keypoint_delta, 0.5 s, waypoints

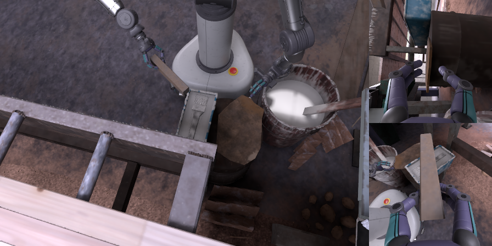R -156 715 495, 49 65 -58, -77 0 -64, 19, tips 0 -15 95, 8 15 96, -8 15 96. L 184 917 471, -74 6 -67, 5 100 4, 24, tips 0 18 96, 8 -17 97, -8 -17 97. Camera 1320, -9 93 36, 100 10 0

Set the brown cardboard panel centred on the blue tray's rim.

R500501500489499491512499509t500535473i500469481m500469480 L487500489501497499501506499t500497500i500503500m500503500
